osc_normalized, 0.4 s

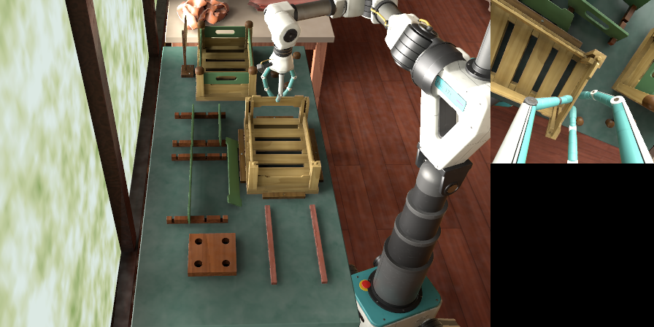R 264 -542 125, -3 -9 -100, -34 -94 9, 17, tips 0 -5 197, 16 10 200, -16 11 199. Base. Camera 949 829 1328, -27 -65 -71, -93 36 2

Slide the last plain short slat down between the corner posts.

[-0.001, 0.004, -0.295, 0.000, 0.000, 0.000, 0.82, 0.000, 0.000, 0.000, 0.000, 0.000, 0.000, 0.000, 0.000, 0.000, 0.000, 0.000, 0.000]
